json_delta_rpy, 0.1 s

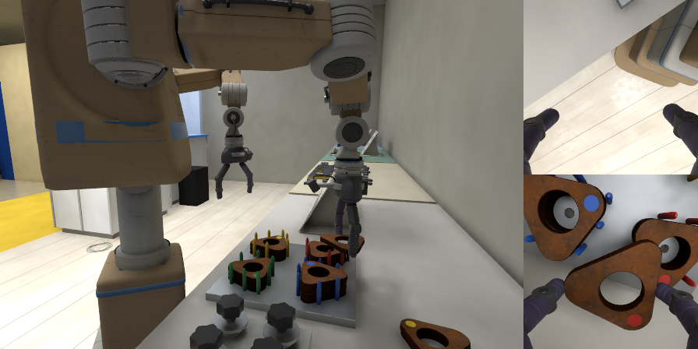R 434 -204 100, 0 0 -100, 31 95 0, 85, tips 0 -52 146, 0 50 147. L 277 185 136, 0 0 -100, -92 -40 0, 102, tips 0 60 146, 0 -59 147. Base. Camera 66 -735 352, 31 94 -17, 95 -31 0

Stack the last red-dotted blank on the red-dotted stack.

{"right": {"position": {"x": -2.2, "y": 16.4, "z": -2.2}, "rotation": {"roll": 0.1, "pitch": -0.1, "yaw": -6.9}, "grip": 0.56}}
